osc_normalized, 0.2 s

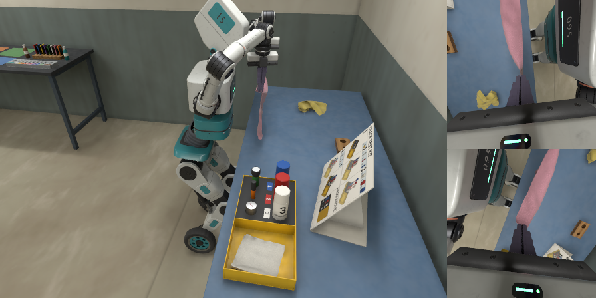R 289 -129 320, 0 3 -100, 98 21 1, 2. L 296 113 320, 0 -3 -100, -100 2 0, 2. Base. Camera 331 -1447 888, -14 81 -57, 99 16 -1

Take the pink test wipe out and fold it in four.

[-0.017, -0.002, 0.013, 0.000, -0.003, -0.072, 0.95, -0.018, 0.002, 0.016, 0.000, 0.000, 0.000, 0.92, 0.000, 0.000, 0.000]
